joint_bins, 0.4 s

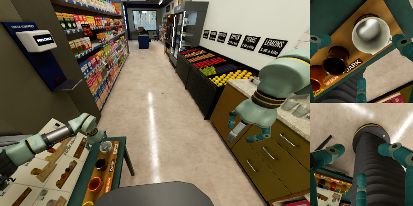R joints 113 73 -85 134 -114 131 21, 312 -330 433, 0 0 -100, -100 9 0, 60, tips 0 -38 147, 33 19 147, -33 19 146. L joints 60 50 -76 95 -140 96 5, 498 304 128, 4 0 -100, 98 -18 4, 102, tips 0 60 147, 51 -29 147, -51 -29 147. Torso joints 491. Base. Head -5 38. Camera 112 -9 759, 78 -7 -62, -9 -100 0

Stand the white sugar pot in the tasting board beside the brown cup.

128 128 128 127 128 128 128 107 128 128 128 128 128 128 128 128 128 129 155 130 179 128 141 145 185 128 128 128 128 128 128 128 128 128 128 128 128 128 128 128
